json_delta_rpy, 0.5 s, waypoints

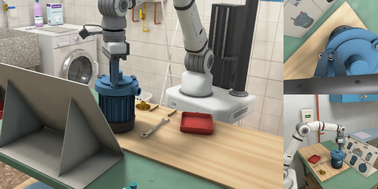R 650 94 200, -1 0 -100, -43 -90 1, 12. Base. Camera 1234 792 493, -67 -66 -35, -71 71 3

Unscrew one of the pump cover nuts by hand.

{"arm": {"position": {"x": -0.8, "y": 0.3, "z": 0.7}, "rotation": {"roll": 0.0, "pitch": -0.1, "yaw": 7.8}, "grip": 0.25}}
